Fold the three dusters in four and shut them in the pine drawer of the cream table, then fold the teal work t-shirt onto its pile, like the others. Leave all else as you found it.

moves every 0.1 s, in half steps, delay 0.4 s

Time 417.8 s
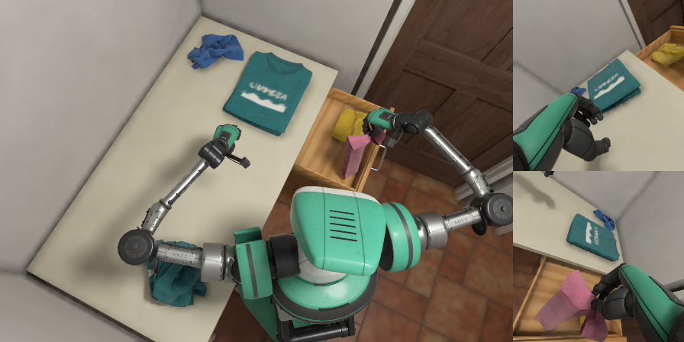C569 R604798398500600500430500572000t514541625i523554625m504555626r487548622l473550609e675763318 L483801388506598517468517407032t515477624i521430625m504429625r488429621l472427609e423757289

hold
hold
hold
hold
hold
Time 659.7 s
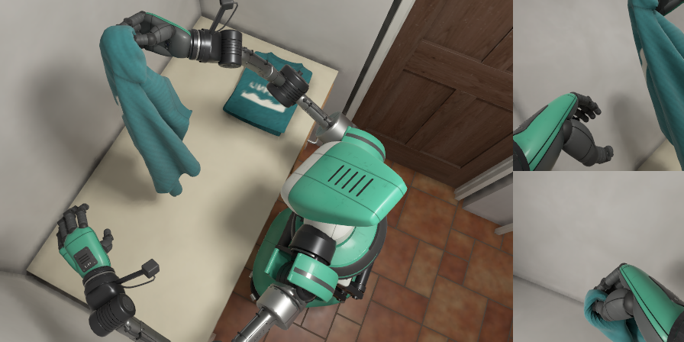C569 R440637362438458433426500568000t514540624i522551626m502548626r488546621l472587610e525730400 L413703294477572566554566447060t515490624i521415625m504416625r487415622l472413609e482748218

R507498500500490500500 L489544504510484470500
R507498500500490500500 L489542504510484470500
R507500500499492502500 L486546505510484470500
R507498500499492502500 L485548506509482472500
R508498499500492500500 L485550506509482472500
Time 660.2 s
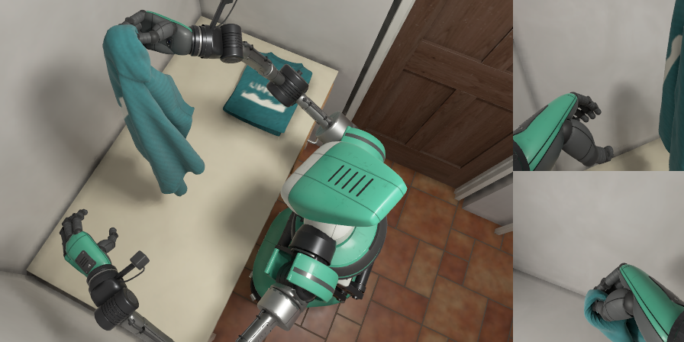C569 R441636363444458429421500562000t514540624i522551626m502548626r488546621l472587610e525731401 L410714295488570570579549464060t515490624i521415625m504416625r487415622l472413609e483751215

R508498499500492500500 L486550505510484470500
R510500500500492500500 L485552506510484470500
R509500502499492502500 L485552506510484470500
R509498502499492502500 L484554508510486473500
R507498500500490500500 L483556510510492477500
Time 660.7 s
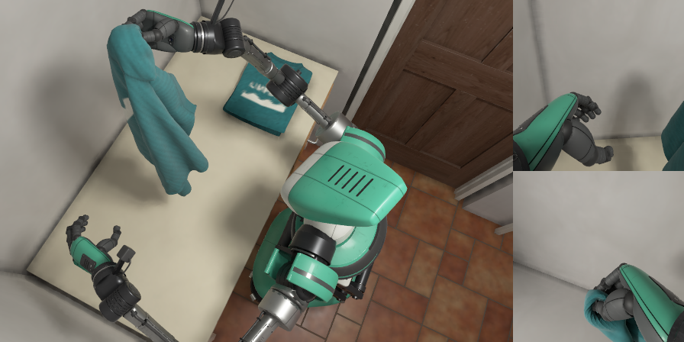C569 R443636362450458424416500555000t514540624i522551626m502548626r488546621l472587610e524732402 L407726297496565576594528481060t515490624i521415625m504416625r487415622l472413609e485753213

R508498499500488500500 L483558510509500482500
R508498499500486500500 L482562517508510489500
R507498500500484500500 L482566527509518494500
R509500502500482500500 L480572537510522497500
R509500502500482500500 L479576544508522499500e476508519
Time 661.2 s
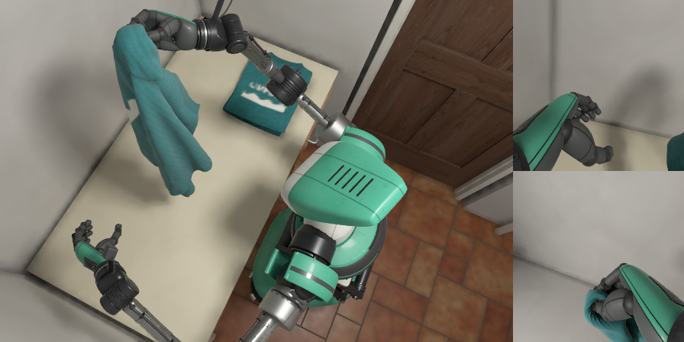C569 R446637362456457421412500548000t514540624i522551626m502548626r488546621l472587610e524734403 L403740299503558581600504494060t515490624i521415625m504416625r487415622l472413609e484756213

R512498501500484500500 L480582550508522499500e472508527
R513498500499484502500 L481584553511522498500
R513500500500482500500 L480588557511522498500
R513498500500484500500 L480586557510520497500
R510498500500486500500 L483572547508516499500
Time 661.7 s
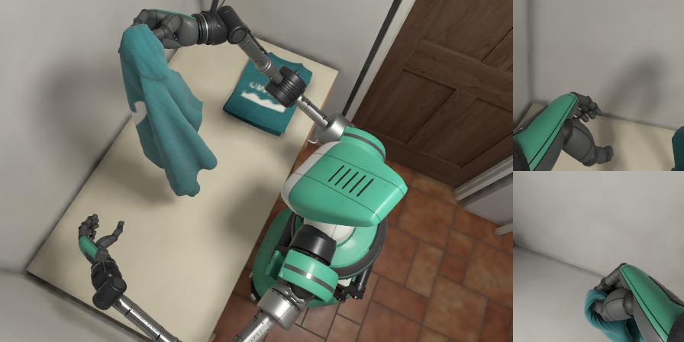C569 R448637362469458415406500535000t514540624i522551626m502549626r488546621l472587610e523734402 L398758307519551584598499479060t515490624i521415625m504416625r487415622l472413609e480759216

R508498499500490500500 L488552533506512499500
L494526518
R506498499499498502500
hold
R503498500500500500500
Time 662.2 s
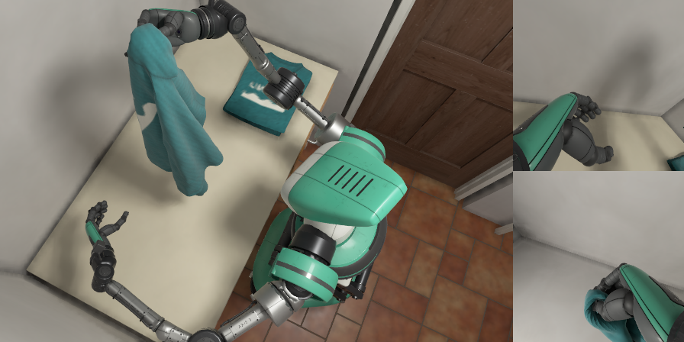C569 R451637362481458411402500521000t514540624i522551626m502549626r488546621l472587610e522735401 L393780321535543583592500461060t515490624i521415625m504416625r487415622l472413609e470766228

hold
hold
hold
hold
hold
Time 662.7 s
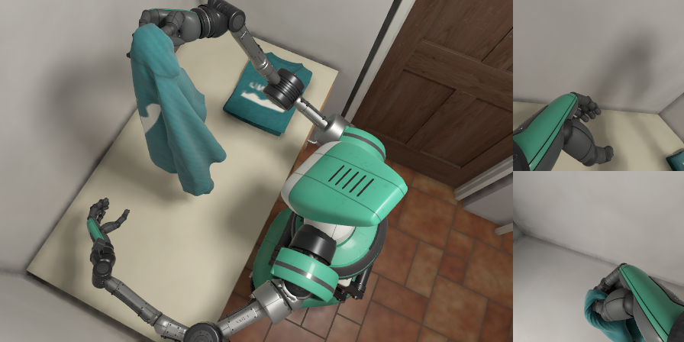C569 R452636362484457411402500518000t514540624i522551626m502549626r488546621l472587610e522735401 L392784323537543582591500459060t515490624i521415625m504416625r487415622l472413609e468768231

hold
hold
hold
hold
hold
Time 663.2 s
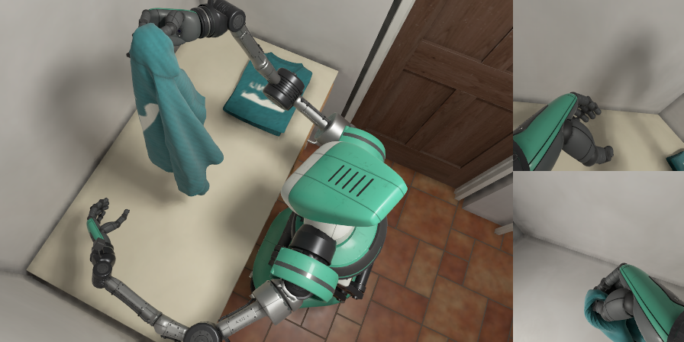C569 R452636362483458411402500519000t514540624i522551626m502549626r488546621l472587610e522735401 L392784323537543582591500459060t515490624i521415625m504416625r487415622l472413609e468768231

hold
hold
hold
hold
hold
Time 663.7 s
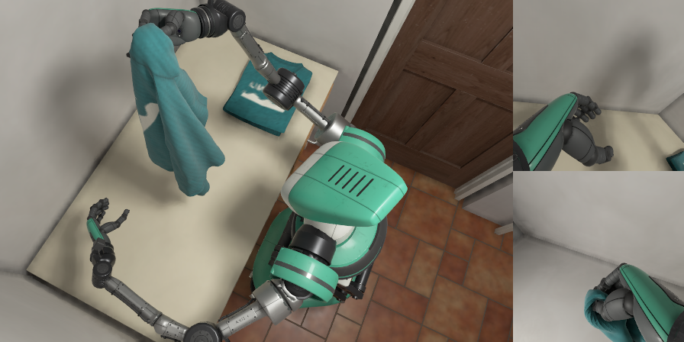C569 R452636362483458411402500519000t514540624i522551626m502549626r488546621l472587610e522735401 L392784323537543582591500459060t515490624i521415625m504416625r487415622l472413609e468768231

hold
hold
hold
hold
hold
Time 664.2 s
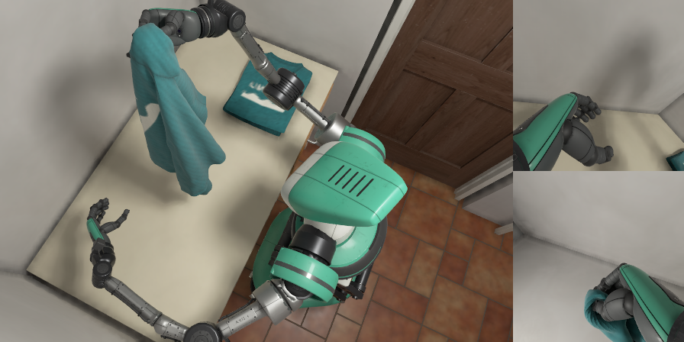C569 R452636362483458411402500519000t514540624i522551626m502548626r488546621l472587610e522735401 L392784323537543582591500459060t515490624i521415625m504416625r487415622l472413609e468768231

hold
hold
hold
hold
hold
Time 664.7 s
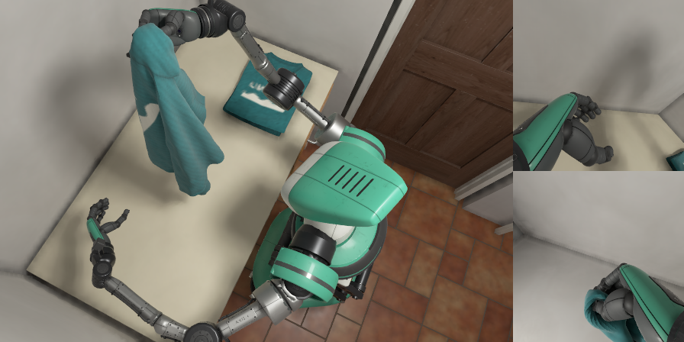C569 R452636362483458411402500519000t514540624i522551626m502548626r488546621l472587610e522735401 L392784323537543582591500459060t515490624i521415625m504416625r487415622l472413609e468768231

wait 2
L511506498504502498500
L524512498507502498500e510520483
L538518496509502494500e518528473
L548522493512504494500e524530468
R501498498 L552524494514504495500e527530468
L552528494515504494500e528530469
L552528494513506492500e525526474
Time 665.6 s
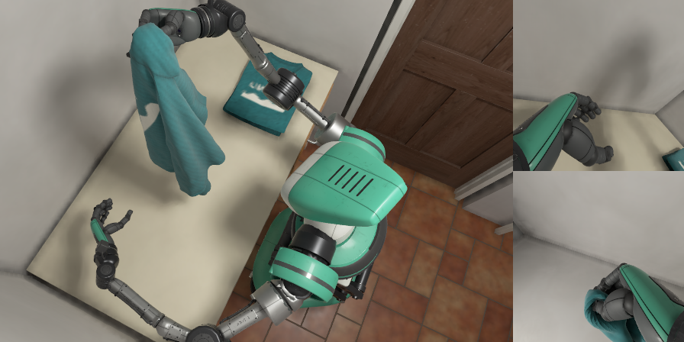C569 R452637362483458411402500519000t514540624i522551626m502548626r488546621l472587610e522735401 L395785323538540583591500458060t515490624i521415625m504416625r487415622l472413609e470769229

L552526494513506492500e526522475
L552526494513506492500e525518476
L552526494513504492500e528520476
L544522495511504496500e523522482
L530514497510504497500e516516489
